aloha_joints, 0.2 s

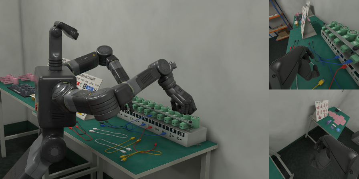R joints 130 76 -107 105 -104 86 -98, 473 -431 323, 14 25 -96, 65 -75 -10, 11, tips 17 29 107, 17 66 108, 6 43 74, -10 40 65, -21 39 60. L joints 111 18 -121 106 -89 102 21, 435 167 152, 36 12 -92, 35 -94 1, 14, tips 17 -27 107, 17 -67 108, 7 -44 74, -10 -40 66, -21 -39 59. Torso joints 295. Base. Camera -180 -1666 776, 32 91 -25, 94 -33 1
[1.938, 0.308, -2.104, 1.858, -1.552, 1.787, 0.363, 0.14, 0.017, -0.027, 0.107, 0.017, -0.067, 0.108, 0.007, -0.044, 0.074, -0.010, -0.040, 0.066, -0.021, -0.039, 0.059, 2.264, 1.320, -1.875, 1.834, -1.823, 1.496, -1.707, 0.11, 0.017, 0.029, 0.107, 0.017, 0.066, 0.108, 0.006, 0.043, 0.074, -0.010, 0.040, 0.065, -0.021, 0.039, 0.060, 0.295, 0.000, 0.000, 0.000]

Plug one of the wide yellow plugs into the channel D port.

[1.800, 0.141, -2.105, 1.655, -1.483, 1.798, 0.522, 0.15, 0.018, -0.026, 0.107, 0.017, -0.067, 0.108, 0.007, -0.044, 0.074, -0.010, -0.041, 0.066, -0.021, -0.039, 0.060, 2.260, 1.320, -1.877, 1.837, -1.824, 1.492, -1.704, 0.11, 0.017, 0.029, 0.106, 0.017, 0.065, 0.108, 0.006, 0.044, 0.074, -0.010, 0.040, 0.065, -0.021, 0.039, 0.060, 0.296, 0.000, 0.000, 0.000]
